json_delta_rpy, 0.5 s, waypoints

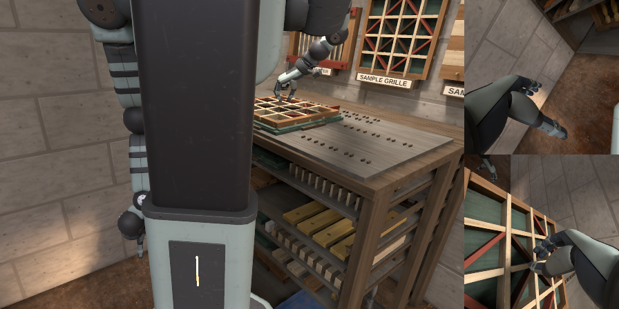R 493 -205 917, 19 -1 -98, 12 99 1, 16, tips 12 25 105, 20 54 105, 5 54 105, -8 34 55. L 155 258 490, 7 3 -100, -90 -42 -8, 81, tips 13 10 103, 18 -89 104, 3 -89 105, -11 -90 102. Base. Camera -578 -86 1150, 91 6 -40, 7 -100 3

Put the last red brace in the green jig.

{"right": {"position": {"x": 102.7, "y": -156.9, "z": 5.8}, "rotation": {"roll": -0.9, "pitch": -0.4, "yaw": -30.6}, "grip": 0.21, "thumb": {"thumb_x": 0.0, "thumb_y": -0.2, "thumb_z": -0.5}, "middle": {"middle_x": 0.0, "middle_y": 0.1, "middle_z": 0.0}, "ring": {"ring_x": 0.0, "ring_y": 0.0, "ring_z": 0.1}}, "left": {"position": {"x": 0.2, "y": -0.7, "z": 0.3}, "rotation": {"roll": 0.1, "pitch": 0.0, "yaw": 0.0}}, "base": {"forward": 0.0, "left": 0.1, "turn_left": 0.0}}
